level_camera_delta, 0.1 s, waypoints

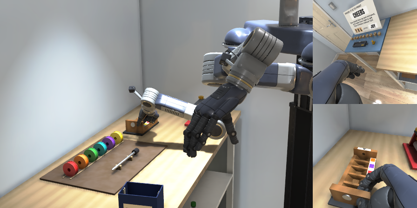R -94 625 1819, -47 84 26, 48 0 88, 8, tips 16 35 124, 26 57 126, 9 58 126, -10 43 56, -22 41 51. L 112 343 842, 0 100 0, 92 0 39, 96, tips 15 12 123, 21 -106 124, 4 -106 125, -13 -107 122, -28 -104 102. Base. Camera 682, -1 28 96, 100 3 0

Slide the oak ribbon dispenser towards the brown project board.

R497500464500500499492t505527488i495485493m495480489r500500500l501499502 L500501499500500500500 B500500500
